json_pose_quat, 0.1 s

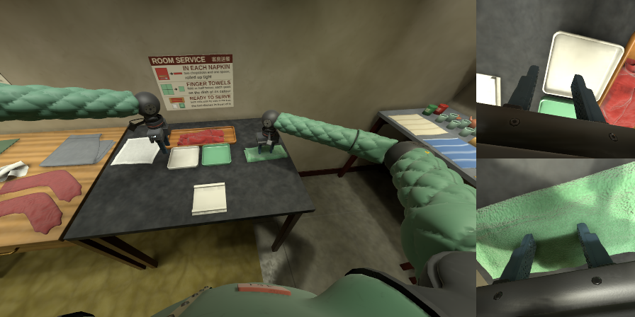R 770 -241 820, 0 0 -100, 0 100 0, 55. L 716 251 952, 0 0 -100, 100 -1 0, 43. Base. Head -7 46. Camera 144 -10 1441, 68 -8 -72, -12 -99 0
{"right": {"position": [0.770, -0.241, 0.820], "rotation": [0.000, -0.001, 1.000, 0.002], "gripper": 0.055}, "left": {"position": [0.716, 0.251, 0.952], "rotation": [0.003, 0.711, 0.703, 0.000], "gripper": 0.043}, "base": [0.000, 0.000, 0.000], "head": [-0.122, 0.800]}

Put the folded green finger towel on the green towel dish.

{"right": {"position": [0.770, -0.241, 0.818]}, "head": [-0.123, 0.800]}
